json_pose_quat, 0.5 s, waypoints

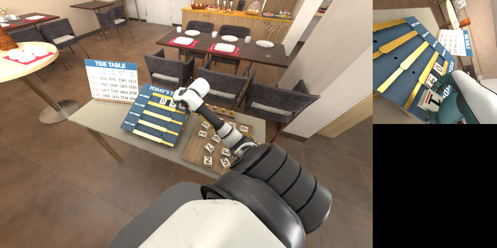R 496 -400 167, 21 -38 -90, 88 47 0, 35, tips 15 20 124, 24 69 125, 7 70 125, -10 43 56, -22 42 50. Base. Head -40 50. Camera 64 -54 674, 47 -41 -78, -64 -77 2
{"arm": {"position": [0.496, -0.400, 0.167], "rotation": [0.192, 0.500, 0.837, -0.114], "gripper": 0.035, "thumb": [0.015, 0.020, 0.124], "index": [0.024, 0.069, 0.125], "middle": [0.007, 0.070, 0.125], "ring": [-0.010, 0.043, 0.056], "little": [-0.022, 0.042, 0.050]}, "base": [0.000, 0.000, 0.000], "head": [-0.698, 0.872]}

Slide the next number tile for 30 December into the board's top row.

{"arm": {"position": [0.502, -0.408, 0.138], "rotation": [0.190, 0.505, 0.834, -0.117], "gripper": 0.020, "thumb": [0.017, 0.039, 0.120], "index": [0.022, 0.060, 0.123], "middle": [0.006, 0.061, 0.122], "ring": [-0.010, 0.042, 0.056], "little": [-0.021, 0.041, 0.051]}, "head": [-0.695, 0.870]}
